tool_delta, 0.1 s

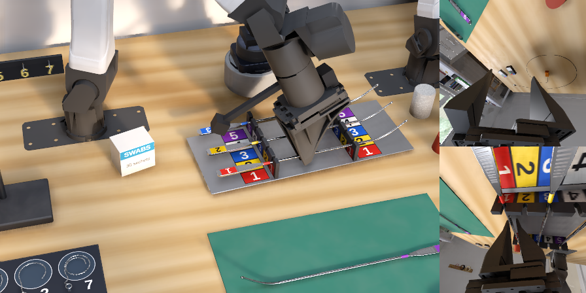R 146 759 813, 45 89 -9, -31 25 92, 16. L 450 679 802, 13 86 -50, 58 34 74, 75. Camera 785, 2 67 74, 100 -3 0

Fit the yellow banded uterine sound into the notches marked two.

R500500498500500500500
